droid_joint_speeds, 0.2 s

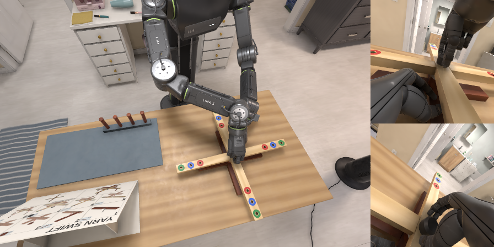R joints 74 21 -82 64 41 -71 72, 688 -148 95, 0 0 -100, 92 -38 0, 36, tips 12 15 104, 20 64 105, 5 64 105, -9 34 55, -18 33 49. L joints 41 -1 -44 54 50 -27 41, 632 -123 30, 1 -82 -57, -100 -1 0, 5, tips 13 -27 104, 13 -51 106, 5 -37 62, -8 -34 55, -18 -33 50. Torso joints 738. Base. Camera 799 -442 767, -43 23 -88, 45 89 1

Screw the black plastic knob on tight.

[0.00, 0.33, 0.03, -0.06, 1.22, 1.07, -2.56, 0.55, 0.000, 0.000, 0.000, 0.000, 0.000, 0.000, 0.000, 0.000, 0.000, 0.000, 0.000, 0.000, 0.000, 0.000, 0.000, 0.00, 0.00, 0.00, 0.00, 0.02, 0.00, -0.01, 0.95, 0.000, 0.000, 0.000, 0.000, 0.000, 0.000, 0.000, 0.000, 0.000, 0.000, 0.000, 0.000, 0.000, 0.000, 0.000, 0.001, 0.000, 0.000, 0.00]
